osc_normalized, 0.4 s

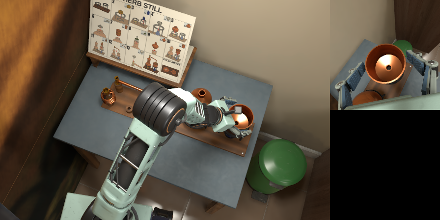R 480 -370 206, 34 -59 -73, -87 -50 0, 116. Base. Camera -2 -159 1416, 36 6 -93, 16 -99 0

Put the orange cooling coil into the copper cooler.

[-0.045, 0.093, 0.239, -0.001, 0.007, 0.021, -0.67, 0.000, 0.000, 0.000]
